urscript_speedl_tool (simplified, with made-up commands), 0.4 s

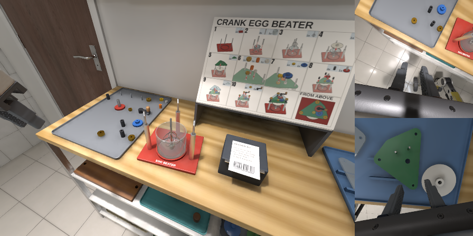R 703 315 32, 1 98 17, 99 1 -11, 44. L -306 191 242, 5 94 34, 99 0 -15, 27. Base. Camera 420, 0 60 80, 100 0 0

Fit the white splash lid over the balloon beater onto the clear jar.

right: speedl(in_tool([-0.058, 0.155, 0.042, -0.02, 0.01, 0.15]), a=5)
right: rq_move(153)
left: speedl(in_tool([0.000, 0.000, 0.000, 0.00, 0.00, 0.00]), a=5)
left: rq_move(192)
set_base([0.000, 0.000, 0.000])
